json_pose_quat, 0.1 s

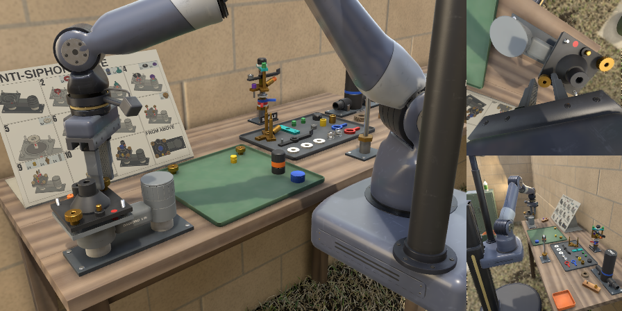R 369 472 121, 0 0 -100, -69 72 0, 30. Base. Camera -346 723 443, 74 -56 -37, -62 -79 -4
{"arm": {"position": [0.369, 0.472, 0.121], "rotation": [0.002, -0.372, 0.928, -0.002], "gripper": 0.030}, "base": [0.000, 0.000, 0.000]}

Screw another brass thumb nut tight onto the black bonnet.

{"arm": {"position": [0.370, 0.471, 0.121], "rotation": [0.001, -0.371, 0.928, -0.002], "gripper": 0.016}}
